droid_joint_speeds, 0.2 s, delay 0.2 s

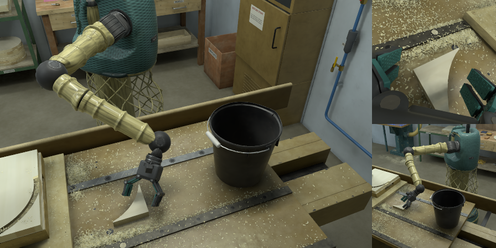R joints 134 81 22 93 44 79 114, 603 -904 61, 1 -77 -64, -100 -1 0, 112. Torso joints 712. Camera 1071 -1538 1052, -31 71 -63, 91 40 0

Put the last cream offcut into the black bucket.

[-0.12, -0.06, -0.01, -0.08, 0.02, -0.12, 0.07, 0.00, 0.000]
